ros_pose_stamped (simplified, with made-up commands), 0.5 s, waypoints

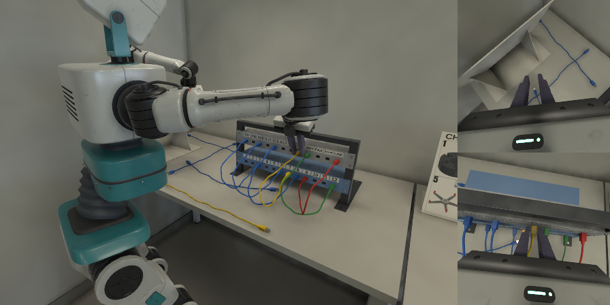R 615 -209 180, 48 13 -87, 26 -97 0, 20. L 452 341 239, 17 47 -87, 94 -34 0, 23. Base. Camera -152 -754 530, 58 73 -36, 78 -62 0
right_pose: {position: {x: 0.6148, y: -0.2086, z: 0.1799}, orientation: {x: -0.958, y: -0.127, z: -0.256, w: 0.036}}
right_gripper: {position: 0.0203}
left_pose: {position: {x: 0.4516, y: 0.3405, z: 0.2387}, orientation: {x: -0.789, y: -0.556, z: -0.212, w: 0.149}}
left_gripper: {position: 0.0231}
base: {forward: 0.0000, left: 0.0000, turn_left: 0.000}

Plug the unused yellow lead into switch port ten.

right_pose: {position: {x: 0.5991, y: -0.2134, z: 0.2091}, orientation: {x: -0.957, y: -0.128, z: -0.256, w: 0.034}}
left_pose: {position: {x: 0.4515, y: 0.3405, z: 0.2388}, orientation: {x: -0.789, y: -0.556, z: -0.212, w: 0.149}}
base: {forward: -0.0006, left: 0.0000, turn_left: 0.000}
